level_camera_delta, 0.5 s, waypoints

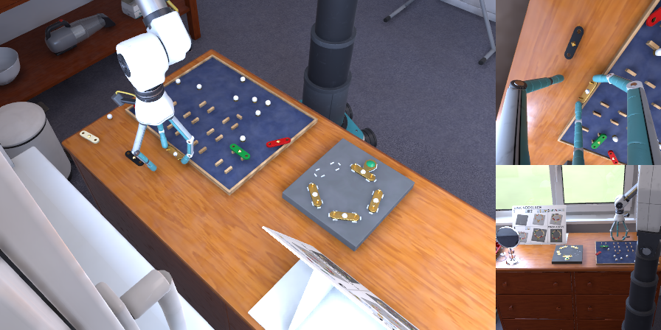R -216 816 692, 0 100 0, 70 0 71, 69, tips 0 -41 200, 35 20 200, -35 21 200. Base. Camera 837, -2 78 63, 100 3 0

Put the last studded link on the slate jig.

R500501499500500500489t500505500i496497500m504497500 B500500500
